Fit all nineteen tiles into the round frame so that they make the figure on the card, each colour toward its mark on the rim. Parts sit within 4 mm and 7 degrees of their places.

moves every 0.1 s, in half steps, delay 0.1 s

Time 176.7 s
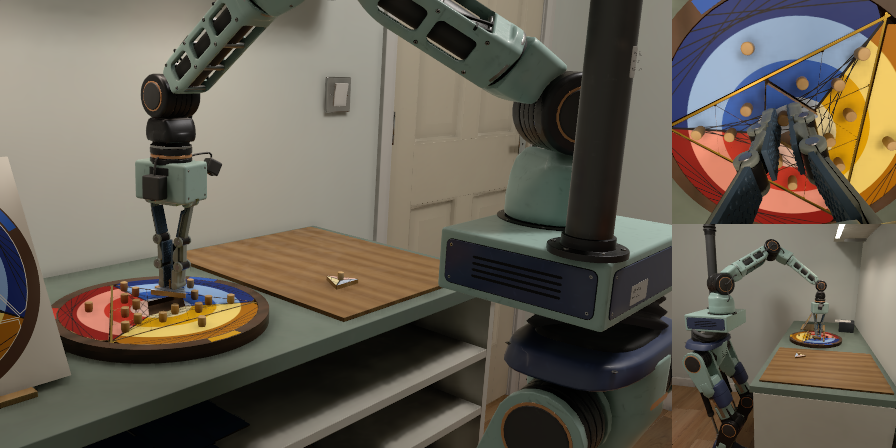C514 R436592529500600500591500458010e496474485

hold
hold
R500500500500502500500
hold
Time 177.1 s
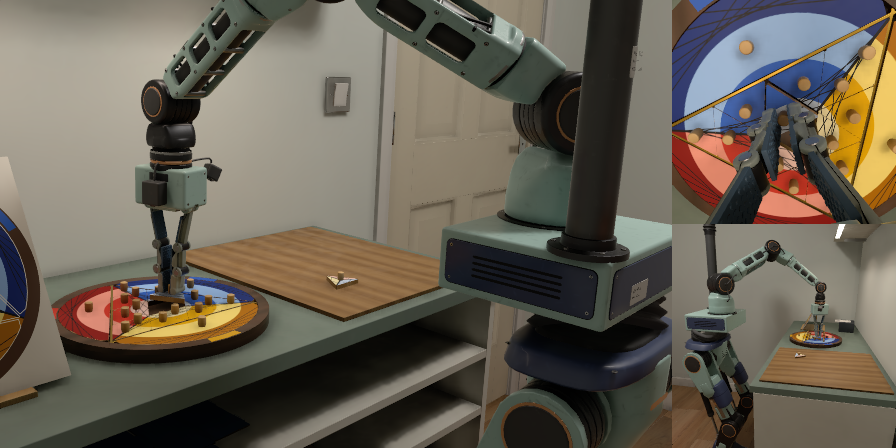C514 R436594529500600500591500458010e496474486

hold
R497502500
R497506500501500499500
R499510499
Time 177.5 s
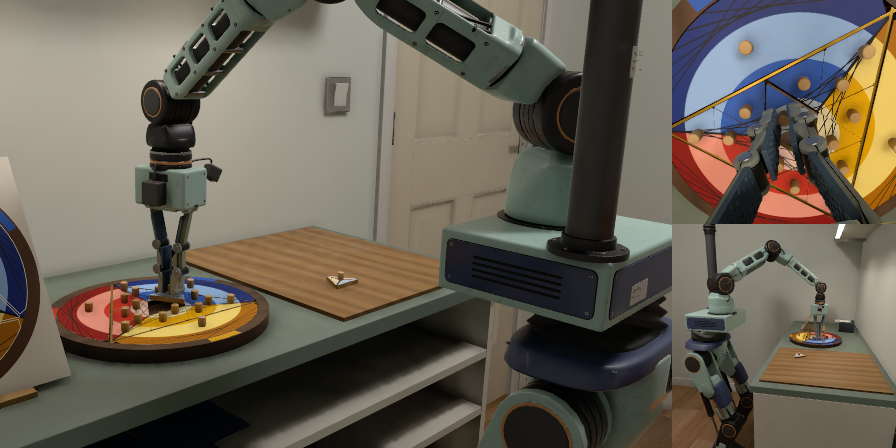C514 R436594529500600500590500457010e495475486

R500512500
R501510504
R501508504
R500504503
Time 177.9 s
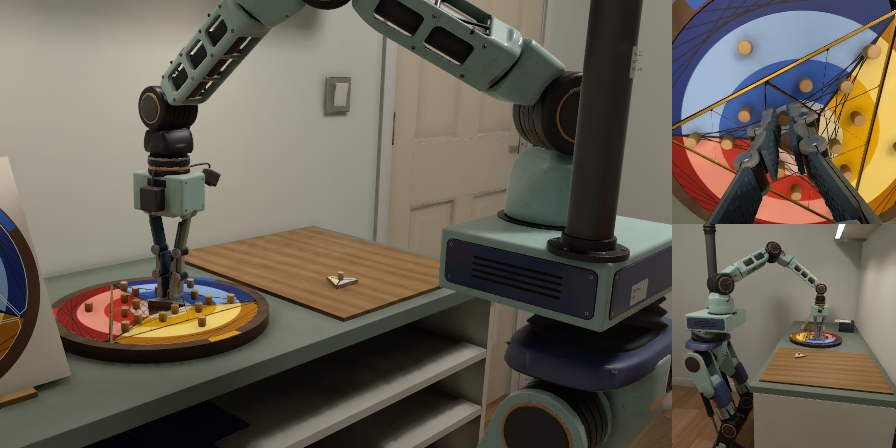C514 R436596529500600500590500457010e494476486

R501502501
R500502500
hold
hold
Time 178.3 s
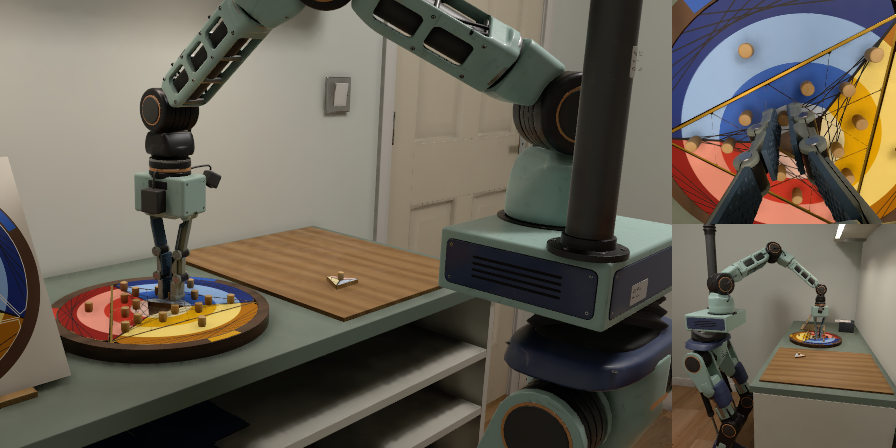C514 R436597530500600500590500457010e494477486

R500502500500500500513
hold
hold
hold
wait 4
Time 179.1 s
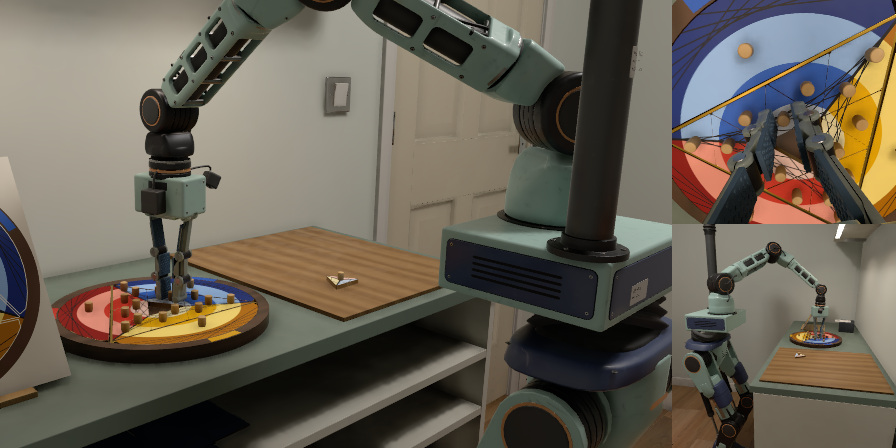C514 R436597529500600500590500457024e494477486

R500490500
R501478501
R517466509500498500500
R543456526500494500500e527458503
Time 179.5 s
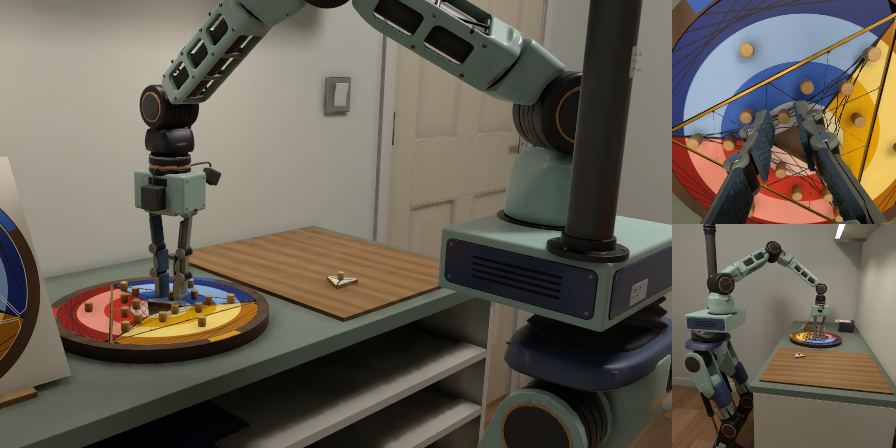C514 R436595530500600500590500457024e495475486

R566460540500490500500
R583478549500488500500
R594492558500486500500
R595498559499486499500
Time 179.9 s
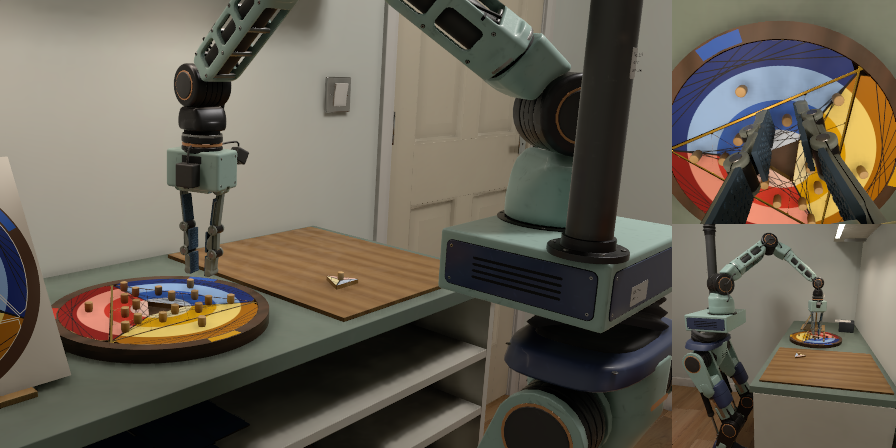C514 R449587537499600501593501463024e502465489

R597500558500486497500
R595500557501486499500
R597500558501486499500
R595500557500486497500e528478542
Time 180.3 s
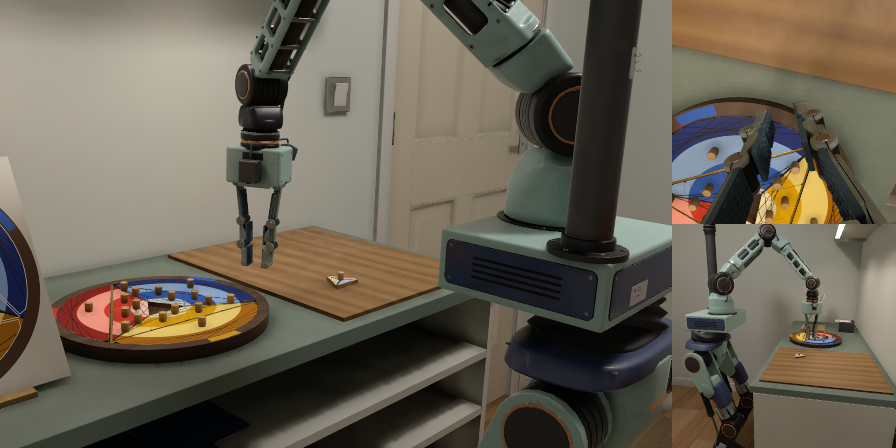C514 R473587551499600500597501475024e512454501

R594500558499486499500e526480544
R592502556500486500500
R585504552501488499500
R572506543500490497500
